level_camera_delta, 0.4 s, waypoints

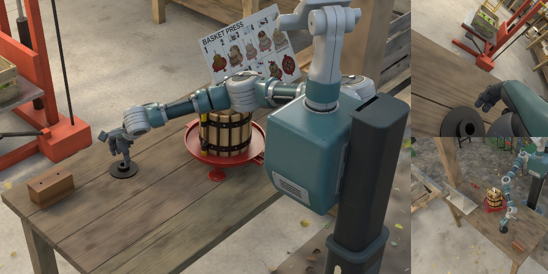R -270 1204 1521, -1 100 0, -54 0 84, 56, tips 15 11 124, 23 82 125, 6 83 125, -10 40 66, -21 39 60. Base. Camera 1258, 0 59 80, 100 0 0

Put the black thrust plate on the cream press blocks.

R502532503500501501499t500500500i500500500m500500500r500499500l500500500 B500500500
